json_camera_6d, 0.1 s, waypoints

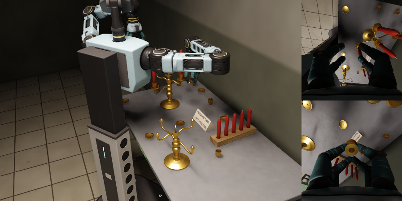R 235 -116 1757, 7 87 49, 52 -45 73, 15, tips 19 -15 130, 19 15 131, -19 5 131, -19 -5 131. L -88 -333 1845, 7 87 50, 88 -29 39, 32, tips 18 24 131, 19 -24 131, -19 -24 131, -19 24 131. Base. Camera 1828, -7 -87 -50
{"right": {"position": [0.235, -0.116, 1.757], "rotation": [-0.851, -0.207, 0.482, 0.520, -0.449, 0.726], "gripper": 0.015, "thumb": [0.019, -0.015, 0.130], "index": [0.019, 0.015, 0.131], "middle": [-0.019, 0.005, 0.131], "ring": [-0.019, -0.005, 0.131]}, "left": {"position": [-0.088, -0.333, 1.845], "rotation": [-0.478, -0.407, 0.778, 0.876, -0.289, 0.386], "gripper": 0.032, "thumb": [0.018, 0.024, 0.131], "index": [0.019, -0.024, 0.131], "middle": [-0.019, -0.024, 0.131], "ring": [-0.019, 0.024, 0.131]}, "base": [0.000, 0.000, 0.000]}

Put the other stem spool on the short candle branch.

{"right": {"position": [0.233, -0.115, 1.753], "rotation": [-0.851, -0.209, 0.481, 0.520, -0.453, 0.724], "gripper": 0.000, "thumb": [0.019, -0.004, 0.126], "index": [0.019, -0.002, 0.123], "middle": [-0.019, -0.014, 0.121], "ring": [-0.019, 0.014, 0.121]}, "left": {"position": [-0.090, -0.332, 1.841], "rotation": [-0.471, -0.412, 0.780, 0.879, -0.286, 0.381], "gripper": 0.032, "thumb": [0.018, 0.024, 0.131], "index": [0.019, -0.024, 0.132], "middle": [-0.019, -0.025, 0.131], "ring": [-0.019, 0.024, 0.131]}, "base": [-0.049, -0.013, -0.078]}
